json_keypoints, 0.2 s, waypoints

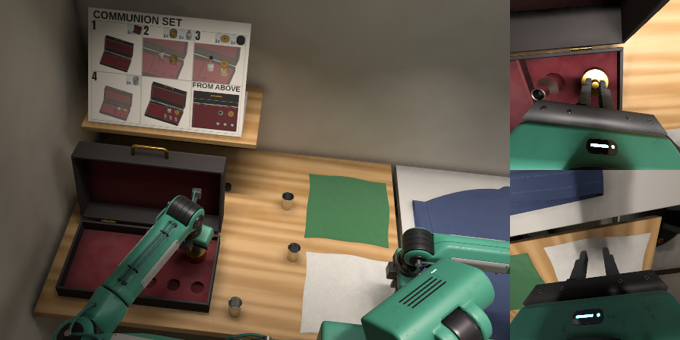R 458 -90 58, 0 1 -100, -100 0 0, 30. L 517 455 72, 21 -6 -98, -26 -97 0, 15. Base. Camera -321 285 1355, 66 2 -75, 9 -99 6
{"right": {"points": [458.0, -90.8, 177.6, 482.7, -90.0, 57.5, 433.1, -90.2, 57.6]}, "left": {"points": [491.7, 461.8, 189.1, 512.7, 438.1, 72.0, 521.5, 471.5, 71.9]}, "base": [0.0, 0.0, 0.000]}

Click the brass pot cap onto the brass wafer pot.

{"right": {"points": [458.7, -90.1, 177.8, 483.4, -89.4, 57.8, 433.8, -89.6, 57.8]}, "left": {"points": [492.6, 461.8, 187.2, 512.0, 432.7, 70.2, 523.7, 476.7, 70.0]}, "base": [-0.1, -0.1, 0.000]}
